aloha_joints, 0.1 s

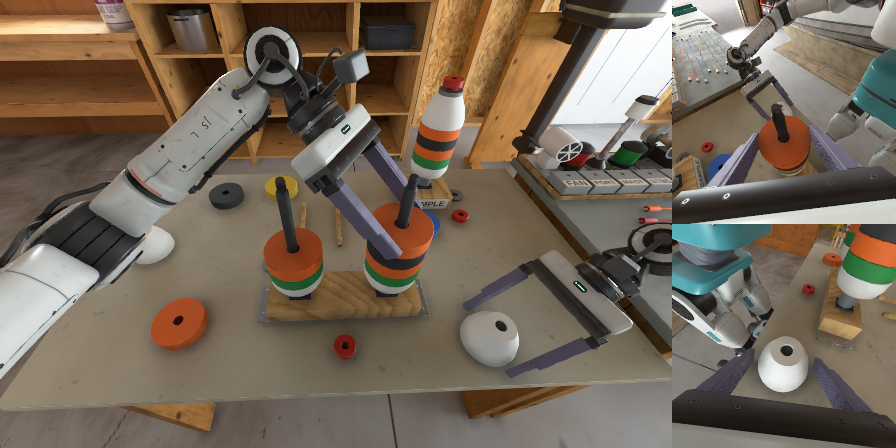R joints 18 75 -33 103 -61 79 -94, 327 -271 21, -19 69 -70, 96 27 0, 107. L joints 70 11 -50 85 -79 92 -48, 407 -93 216, -33 -64 -70, -88 47 -1, 88. Torso joints 279. Base. Head 0 46. Camera 150 0 489, 69 0 -72, 0 -100 0
[1.219, 0.195, -0.879, 1.479, -1.377, 1.609, -0.835, 0.69, 0.309, 1.301, -0.568, 1.791, -1.064, 1.381, -1.634, 0.84, 0.279, 0.000, 0.000, 0.000, 0.001, 0.810]

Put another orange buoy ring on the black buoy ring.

[1.218, 0.195, -0.880, 1.478, -1.377, 1.608, -0.836, 0.86, 0.309, 1.302, -0.568, 1.792, -1.065, 1.380, -1.634, 0.60, 0.279, 0.000, 0.000, 0.000, 0.001, 0.810]
